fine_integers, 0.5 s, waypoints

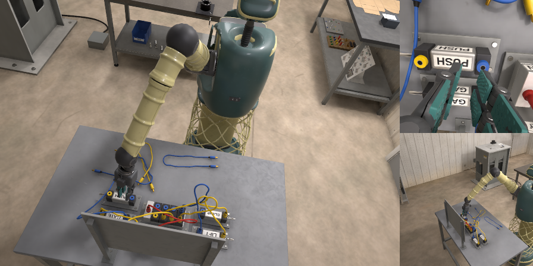R 756 -470 109, 21 -6 -98, 30 95 1, 25. Base. Camera 1301 -244 1299, -61 5 -79, -6 99 11
75612,-46996,10920,4499,28904,-410,2459,0,0,0

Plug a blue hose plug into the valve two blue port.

68285,-52471,9007,4429,35685,1187,2459,-9,0,5
